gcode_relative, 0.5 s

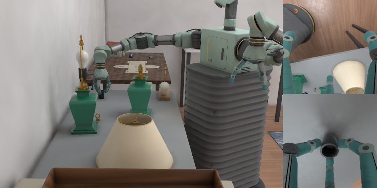R 541 -538 768, 0 0 -100, -62 -78 0, 38, tips 0 -28 145, 23 13 145, -23 13 145. L 289 437 1037, 0 0 -100, 22 97 0, 142, tips 0 82 147, 71 -41 147, -71 -41 147. Base. Camera 1379 1426 1421, -47 -83 -30, -87 50 1

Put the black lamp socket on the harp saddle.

T1 G91 G1 X0.2 Y-0.5 Z-3.4 A0.0 B0.0 C0.0 S41.0
T1 M100 (thumb) 0.0 4.5 0.2
T1 M100 (index) -4.1 -1.6 0.5
T1 M100 (middle) 3.6 -2.0 0.2
